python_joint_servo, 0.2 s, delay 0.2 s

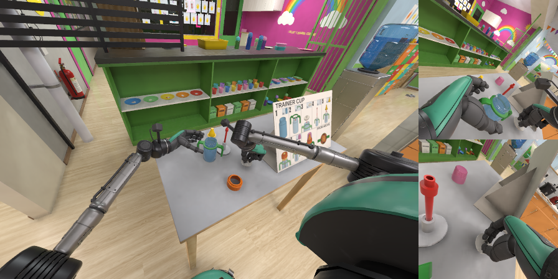R joints 37 70 -42 118 38 -109 119, 419 -399 38, -1 0 -100, 10 -99 0, 7, tips 15 36 124, 23 58 125, 6 58 125, -10 40 59, -21 39 53. L joints 53 -3 -47 56 96 -41 8, 543 -230 95, -42 -86 -29, -90 44 0, 88, tips 15 5 125, 21 -98 125, 4 -98 126, -12 -99 122, -27 -97 106. Torso joints 229. Base. Head -27 33. Camera 142 -41 489, 66 -38 -65, -45 -89 6
right.servo_j([0.642, 1.218, -0.730, 2.068, 0.657, -1.902, 2.085])
right.gripper.move(0.007)
right.move_thumb(0.015, 0.036, 0.124)
right.move_index(0.023, 0.058, 0.125)
right.move_middle(0.006, 0.058, 0.125)
right.move_ring(-0.010, 0.040, 0.059)
right.move_little(-0.021, 0.039, 0.053)
left.servo_j([0.920, -0.053, -0.813, 0.985, 1.678, -0.715, 0.141])
left.gripper.move(0.088)
left.move_thumb(0.015, 0.005, 0.125)
left.move_index(0.021, -0.098, 0.125)
left.move_middle(0.004, -0.098, 0.126)
left.move_ring(-0.012, -0.099, 0.122)
left.move_little(-0.027, -0.097, 0.106)
torso.move(0.229)
base.move(0.000, 0.000, 0.000)
head.move(-0.470, 0.577)

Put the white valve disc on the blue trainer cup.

right.servo_j([0.732, 1.194, -0.728, 2.199, 0.661, -1.954, 1.932])
right.gripper.move(0.000)
right.move_thumb(0.016, 0.048, 0.120)
right.move_index(0.023, 0.053, 0.123)
right.move_middle(0.006, 0.052, 0.123)
right.move_ring(-0.010, 0.041, 0.057)
right.move_little(-0.021, 0.041, 0.052)
left.servo_j([0.946, -0.085, -0.941, 0.903, 1.829, -0.617, 0.047])
left.gripper.move(0.086)
left.move_thumb(0.015, 0.002, 0.125)
left.move_index(0.021, -0.096, 0.125)
left.move_middle(0.004, -0.096, 0.126)
left.move_ring(-0.012, -0.096, 0.122)
left.move_little(-0.027, -0.090, 0.107)
head.move(-0.469, 0.576)
